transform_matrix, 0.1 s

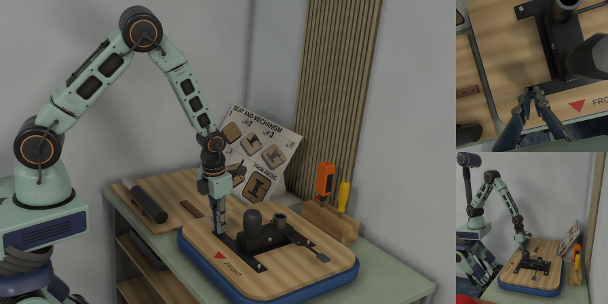R 473 -163 804, 16 -1 -99, -13 -99 -1, 10. Base. Camera -390 -1142 1563, 62 69 -37, 76 -65 6
matrix: 0.978 -0.133 0.161 0.473 -0.133 -0.991 -0.012 -0.163 0.161 -0.009 -0.987 0.804; gripper: 0.010
base: 0.000 0.000 0.000

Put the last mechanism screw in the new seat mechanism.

matrix: 0.977 -0.134 0.164 0.473 -0.134 -0.991 -0.010 -0.164 0.164 -0.012 -0.986 0.802; gripper: 0.000
